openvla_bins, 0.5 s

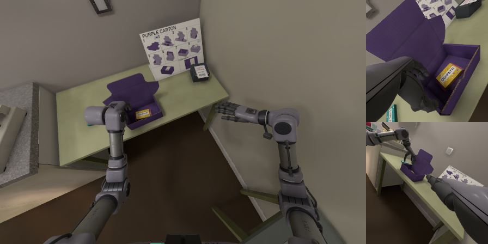R 237 5 618, -31 38 87, -77 -64 1, 29, tips 56 104 74, 30 143 97, 5 153 102, -20 145 97, -44 123 85. L -318 -42 696, 0 41 91, 3 91 -41, 64, tips 15 -7 124, 24 -86 126, 5 -86 125, -14 -87 122, -35 -82 111. Base. Head 0 66. Camera 1511, 0 -41 -91

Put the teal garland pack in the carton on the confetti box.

128 128 128 128 128 128 77 128 128 128 128 128 128 128 128 128 128 128 128 128 128 128 60 159 114 128 156 189 171 128 128 128 128 128 128 128 128 128 128 128 128 128 128 128 128 128 128 128 128
